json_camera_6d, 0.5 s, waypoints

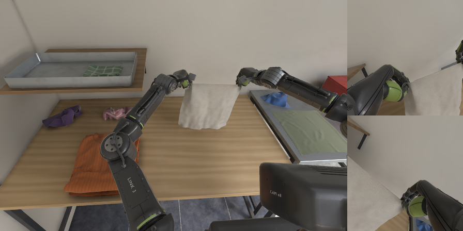R 323 -150 906, -8 42 90, -13 -90 41, 0, tips 15 48 121, 21 56 126, 4 53 124, -12 49 122, -27 51 109. L 74 -142 890, 47 38 80, -2 91 -42, 0, tips 17 -48 121, 25 -55 126, 4 -53 124, -13 -49 122, -28 -51 109. Base. Camera 777, 1 -76 -65
{"right": {"position": [0.323, -0.150, 0.906], "rotation": [-0.988, 0.083, -0.131, -0.130, -0.902, 0.413], "gripper": 0.000, "thumb": [0.015, 0.048, 0.121], "index": [0.021, 0.056, 0.126], "middle": [0.004, 0.053, 0.124], "ring": [-0.012, 0.049, 0.122], "little": [-0.027, 0.051, 0.109]}, "left": {"position": [0.074, -0.142, 0.890], "rotation": [0.883, -0.176, -0.434, -0.024, 0.909, -0.417], "gripper": 0.000, "thumb": [0.017, -0.048, 0.121], "index": [0.025, -0.055, 0.126], "middle": [0.004, -0.053, 0.124], "ring": [-0.013, -0.049, 0.122], "little": [-0.028, -0.051, 0.109]}, "base": [0.000, 0.000, 0.000]}

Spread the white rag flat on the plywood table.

{"right": {"position": [0.322, -0.128, 0.918], "rotation": [-0.989, 0.084, -0.123, -0.128, -0.901, 0.415], "gripper": 0.000, "thumb": [0.018, 0.069, 0.110], "index": [0.020, 0.040, 0.118], "middle": [0.005, 0.047, 0.121], "ring": [-0.012, 0.050, 0.122], "little": [-0.027, 0.051, 0.109]}, "left": {"position": [0.075, -0.120, 0.901], "rotation": [0.884, -0.178, -0.432, -0.021, 0.908, -0.418], "gripper": 0.000, "thumb": [0.018, -0.068, 0.110], "index": [0.020, -0.038, 0.118], "middle": [0.005, -0.048, 0.122], "ring": [-0.013, -0.049, 0.122], "little": [-0.028, -0.051, 0.109]}, "base": [0.000, 0.001, 0.000]}
